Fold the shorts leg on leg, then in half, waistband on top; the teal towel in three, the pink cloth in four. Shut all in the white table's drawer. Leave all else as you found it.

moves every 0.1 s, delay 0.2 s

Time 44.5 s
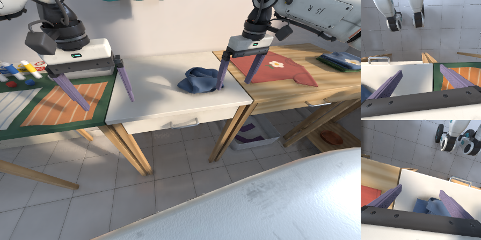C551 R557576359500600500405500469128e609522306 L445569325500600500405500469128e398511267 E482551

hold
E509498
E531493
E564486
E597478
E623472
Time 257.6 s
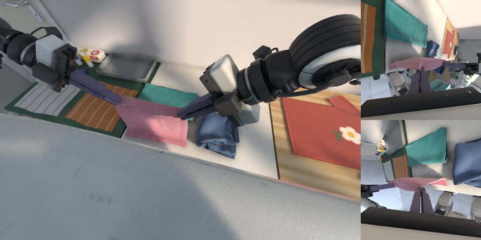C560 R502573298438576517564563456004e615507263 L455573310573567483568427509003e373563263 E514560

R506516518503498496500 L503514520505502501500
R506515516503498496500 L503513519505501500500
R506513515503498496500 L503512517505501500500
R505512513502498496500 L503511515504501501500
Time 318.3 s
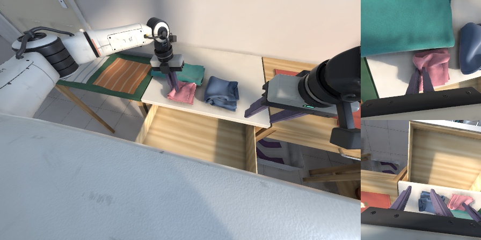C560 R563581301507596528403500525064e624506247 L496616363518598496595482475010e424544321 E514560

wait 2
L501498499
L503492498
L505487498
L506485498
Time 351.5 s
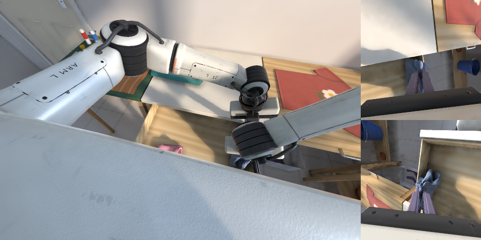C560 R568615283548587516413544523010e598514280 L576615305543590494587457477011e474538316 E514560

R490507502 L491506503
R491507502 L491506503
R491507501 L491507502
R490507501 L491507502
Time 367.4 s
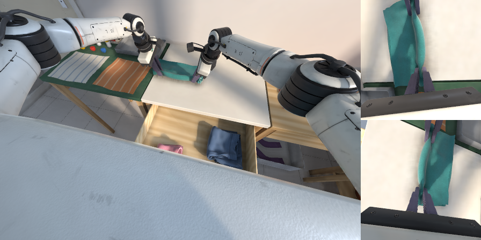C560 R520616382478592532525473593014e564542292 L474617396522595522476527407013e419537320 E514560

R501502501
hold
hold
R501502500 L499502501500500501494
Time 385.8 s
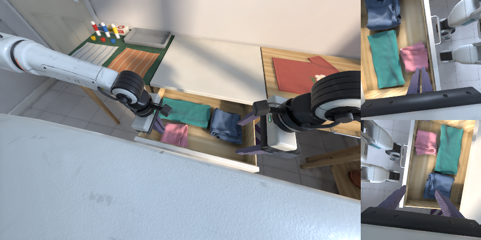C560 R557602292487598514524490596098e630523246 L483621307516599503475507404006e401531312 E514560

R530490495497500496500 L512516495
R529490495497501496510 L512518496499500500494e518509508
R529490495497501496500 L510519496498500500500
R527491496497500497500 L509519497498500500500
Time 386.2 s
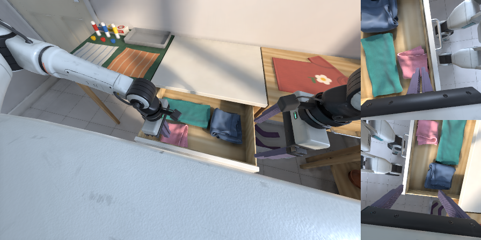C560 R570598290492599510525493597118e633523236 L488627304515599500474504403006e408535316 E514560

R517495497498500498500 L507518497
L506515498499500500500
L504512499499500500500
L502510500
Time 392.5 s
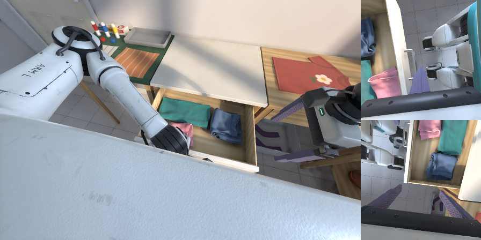C560 R581594288496600506525495597128e635523229 L506628270515599496474500403000e443543323 E514560

L500518499
L501518499
L501518500
L500517500
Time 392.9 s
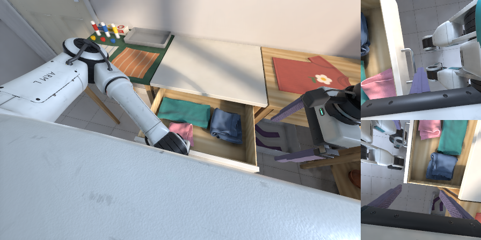C560 R581594288496600506525495597128e635523229 L506636269515599496474500403000e444549322 E514560

L499511500
L500504500
hold
hold
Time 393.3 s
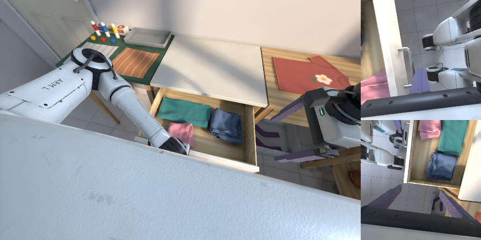C560 R581594288496600506525495597128e635523229 L506643269515599496474500403000e444553321 E514560

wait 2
L500500502
L501500504
L502500507
L502500508e500493502
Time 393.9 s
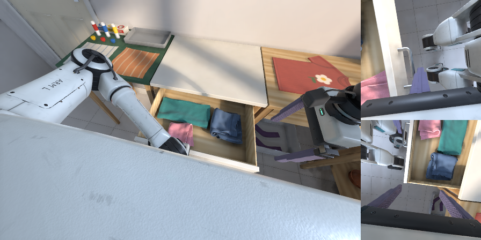C560 R581594288496600506525495597128e635523229 L506643270515599496474500403000e443553321 E514560

L502500509
L503500513501500500500
L504500515
L504500516
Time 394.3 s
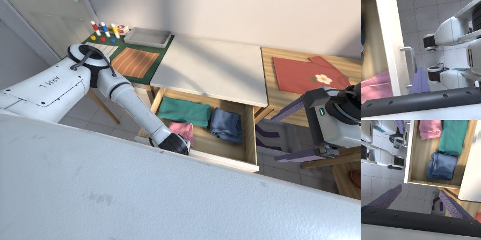C560 R581594288496600506525495597128e635523229 L507643272515599496474500403000e443551321 E514560

L504500517501500500500
R500500500 L505500519502500500500
L505500520
L505500520
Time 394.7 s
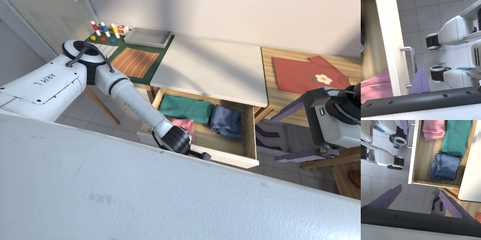C560 R581594288496600506525495597128e635523229 L508643278514599496474500403000e442549322 E514560

L506500521501500499500
L506500522502500499500
L506500523
L506500523e501492501
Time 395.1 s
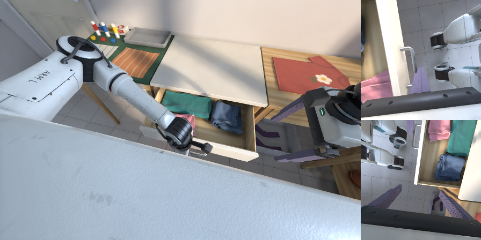C560 R581594288496600506525495597128e635523229 L511643286515599497474501403000e440547322 E514560

L506500524
L506499524502500499500
L507499525
L507499525502500500500
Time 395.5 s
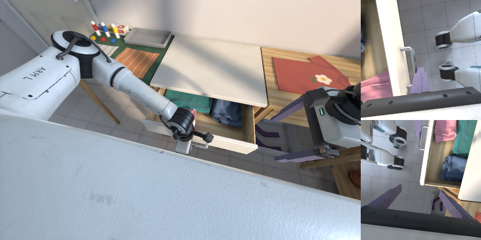C560 R581594288496600506525495597128e635523229 L513643294515599498474502403000e440545322 E514560

L507499525
L507499524
L507499525502500499500
L507499525
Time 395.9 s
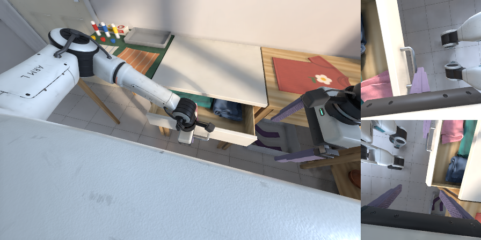C560 R581594288496600506525495597128e635523229 L515643305515599500475504403000e440544323 E514560

L507499524
L506499524
L506499523502500499500
L506499523
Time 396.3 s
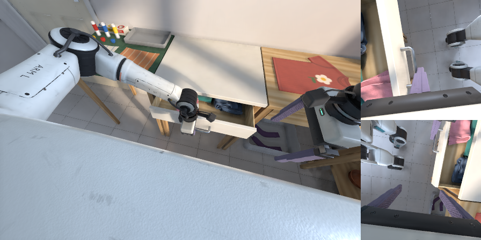C560 R581594288496600506525495597128e635523229 L518643315516599501475505403000e441543323 E514560

L506499522
L506499522502500500500
L506499521
L506499520
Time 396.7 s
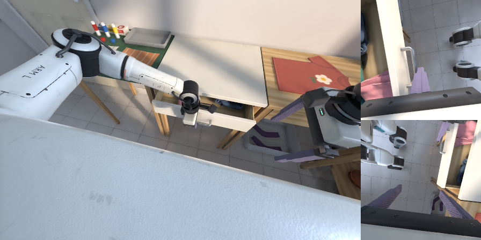C560 R581594288496600506525495597128e635523229 L521643325516599502475506403000e442544323 E514560

L506499520e507498500
L505499519
L505499518502500499500
L505499517
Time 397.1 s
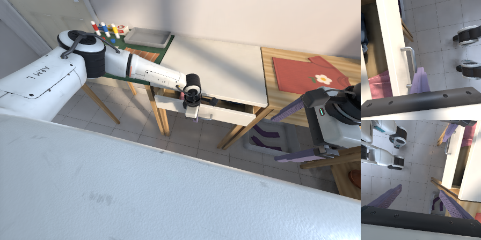C560 R581594288497600506525495597128e635523229 L523643334516599503475507403000e445544323 E514560

L505499516
L504499515
L504499513
L503499512501500500500
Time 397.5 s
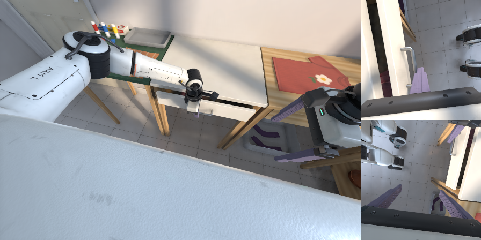C560 R581594288497600506525495597128e635523229 L525643341517598504475508404000e447545322 E514560

L503500510
L503500509
L502500507501500500500
L502500506
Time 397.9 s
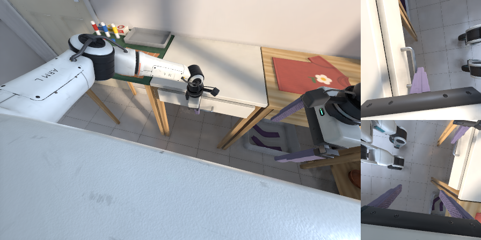C560 R581594288496600506525495597128e635523229 L526643346517598505475509404000e450546322 E514560

hold
hold
hold
L501499502
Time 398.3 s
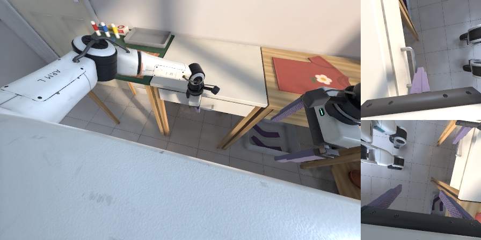C560 R581594288496600506525495597128e635523229 L527643348517598505475509404000e451547322 E514560

L501499503
L502499504
L502500504
L502500504
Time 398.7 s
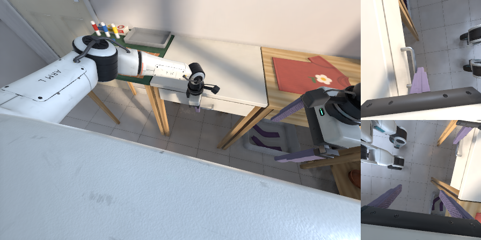C560 R581594288496600506525495597128e635523229 L527643349517598505475509404000e451547322 E514560

L502500504
L501500504
L501499504
L502499504
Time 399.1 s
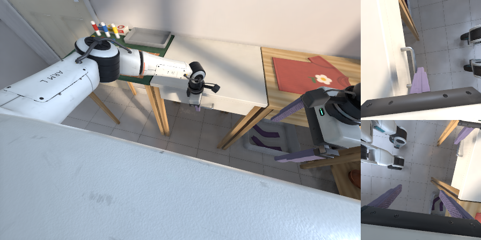C560 R581594288496600506525495597128e635523229 L527643351517598505475509404000e452547321 E514560

L502499504
hold
hold
L501500503
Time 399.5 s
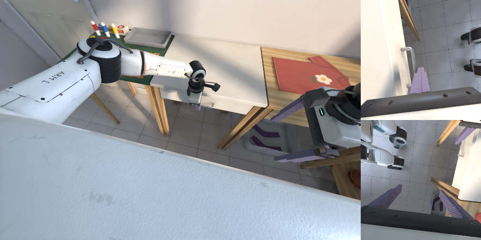C560 R581594288496600506525495597128e635523229 L528643352516599505475509404000e453548321 E514560

L502500504
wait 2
L501500502
L501500501
L500500498
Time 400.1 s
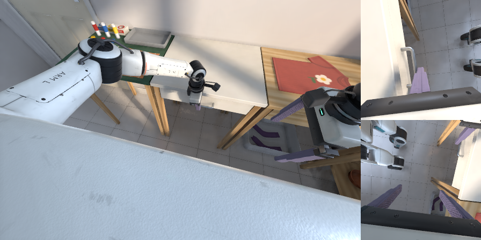C560 R581594288496600506525495597128e635523229 L528643352516599505475509403000e454548321 E514560

L499499495
L496497489
L493494484
L491492482
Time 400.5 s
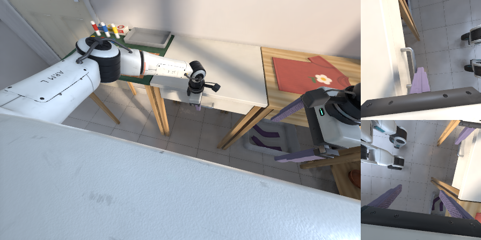C560 R581594288496600506525495597128e635523229 L528643351517598505475510404000e452547321 E514560

L490492482
L490490483
L489489483500501500513
L487487484500500501500
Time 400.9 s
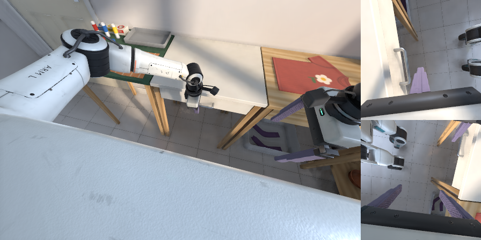C560 R581594288496600506525495597128e635523229 L524640344517598506475510404000e446543323 E514560

L486485485499500501526
L484483485499500502500
L481481486499500502518e485482500
L479479487499500502500
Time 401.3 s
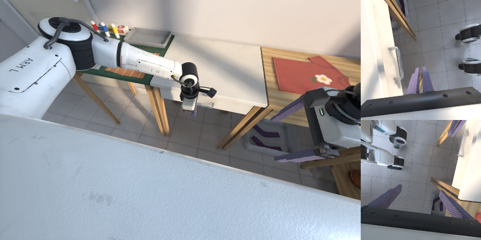C560 R581594288496600506525495597128e635523229 L520635338517598506475510404010e439538323 E514560

L478478487499500502513
L477478488
L476478489499500502512
L475478490
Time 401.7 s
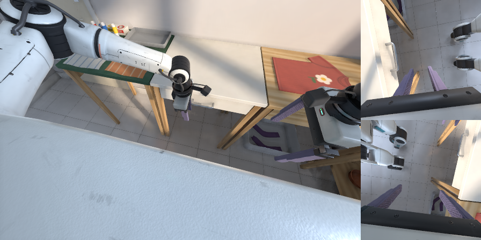C560 R581594288496600506525495597128e635523229 L510625331514599506475509404052e431531323 E514560

L476478490499500502513
L476480491499500502500
L476483492499500502508
L477484493
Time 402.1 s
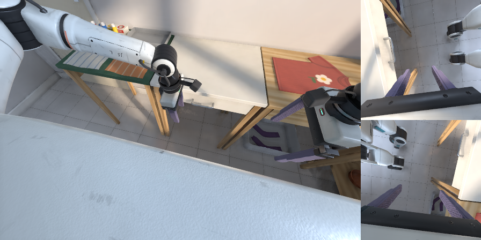C560 R581594288496600506525495597128e635523229 L499615327512599505475508404077e420525320 E514560

L477485493499500502509
L477486493
L477486495500500501508
L476487495500500501500
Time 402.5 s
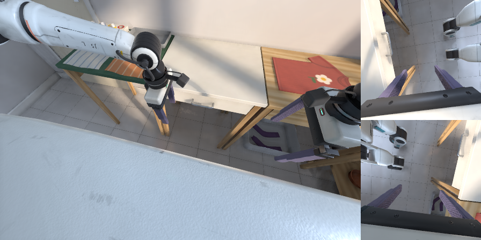C560 R581594288496600506525495597128e635523229 L489607323510599504475507404094e409521315 E514560

L475488495499500502509e480493486
L475488496
L475488496499500501509
L474489497500500501500
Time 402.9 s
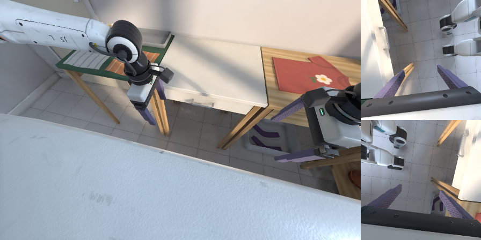C560 R581594288496600506525495597128e635523229 L478602321509600504474506404111e399519309 E514560

L474490498500500502508
L475491498
L477492499
L485495500
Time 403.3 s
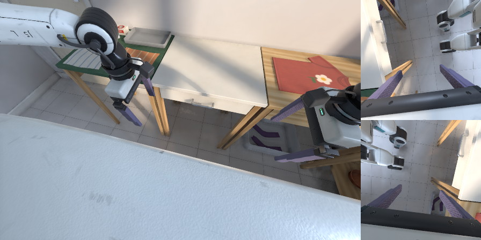C560 R581594288496600506525495597128e635523229 L467597320507600504474506404128e389519301 E514560

hold
hold
L500500500
hold
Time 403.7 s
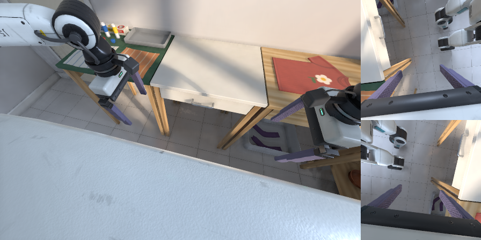C560 R581594288496600506525495597128e635523229 L460594319507600504474506404128e384520296 E514560

hold
hold
hold
hold
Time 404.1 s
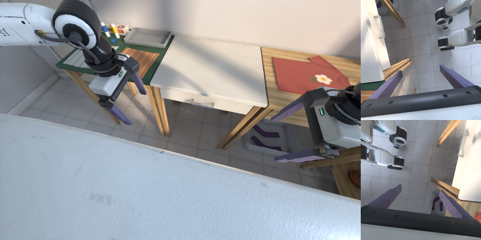C560 R581594288496600506525495597128e635523229 L460594319507600504474505404128e384520296 E514560

hold
hold
hold
hold
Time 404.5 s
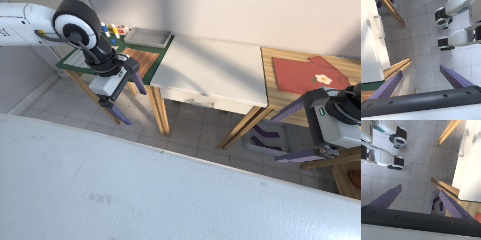C560 R581594288496600506525495597128e635523229 L460594319507600504474505404128e384520296 E514560

done
